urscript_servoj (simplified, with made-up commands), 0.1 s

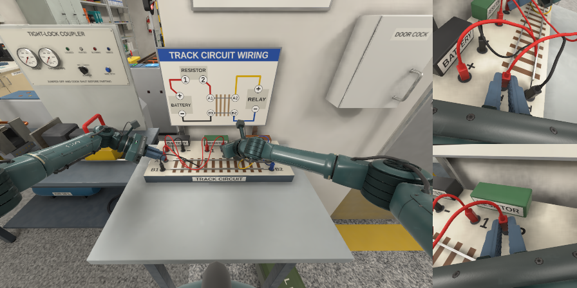R joints 72 25 -90 77 -147 30 51, 670 -34 888, 74 42 -53, 50 -87 1, 12. L joints 72 40 -84 49 -37 66 -91, 610 214 888, 15 -82 -55, -98 -18 0, 12. Torso joints 376. Base. Head 0 37. Camera 115 0 1318, 80 0 -60, 0 -100 0
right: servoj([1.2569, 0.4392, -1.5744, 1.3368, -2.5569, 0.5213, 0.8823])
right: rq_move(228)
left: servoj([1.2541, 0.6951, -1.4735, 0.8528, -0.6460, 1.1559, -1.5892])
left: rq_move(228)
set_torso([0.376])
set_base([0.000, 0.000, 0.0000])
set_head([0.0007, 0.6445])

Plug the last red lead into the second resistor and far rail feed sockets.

right: servoj([1.2532, 0.4323, -1.5802, 1.3222, -2.5485, 0.5156, 0.8758])
right: rq_move(255)
left: servoj([1.2474, 0.6835, -1.4753, 0.8368, -0.6484, 1.1566, -1.5964])
left: rq_move(255)
set_base([0.000, 0.000, 0.0001])
